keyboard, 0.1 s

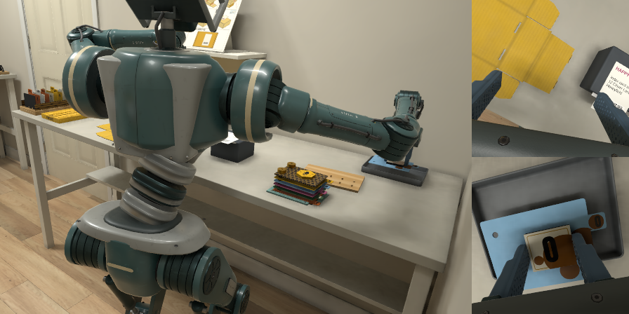R 550 390 1081, 14 97 21, 83 0 -56, 51. L -164 245 1216, 11 93 36, 96 0 -29, 110. Base. Camera 1251, 2 35 94, 100 -5 0

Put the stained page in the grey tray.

R> d3 w4 x9
